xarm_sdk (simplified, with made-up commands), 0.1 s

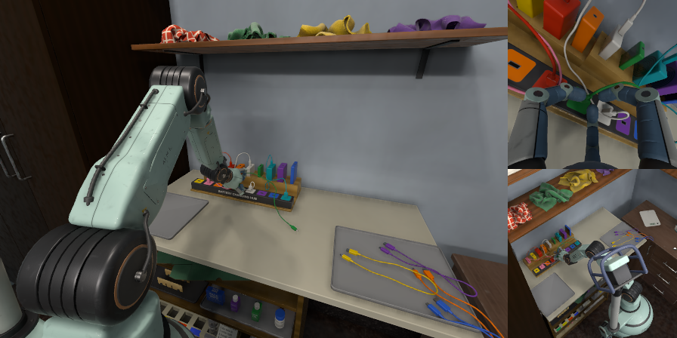R 691 118 80, 82 -1 -58, 5 -99 9, 20, tips 0 -19 133, 15 9 133, -15 9 132. Base. Camera -149 -291 551, 85 35 -40, 38 -93 0
arm.set_servo_cartesian([691.3, 118.3, 79.8, 171.0, -54.2, 10.2])
arm.set_gripper_position(121)
arm.move_thumb(0.0, -18.9, 132.9)
arm.move_index(15.4, 9.0, 132.6)
arm.move_middle(-15.1, 9.2, 132.3)
base.move(0.0, 0.0, 0.0)

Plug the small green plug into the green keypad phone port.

arm.set_servo_cartesian([681.2, 118.8, 89.8, 171.0, -54.3, 10.2])
arm.set_gripper_position(117)
arm.move_thumb(0.0, -18.2, 132.4)
arm.move_index(15.5, 9.3, 132.8)
arm.move_middle(-15.3, 9.1, 132.3)
base.move(0.0, 0.1, 0.0)
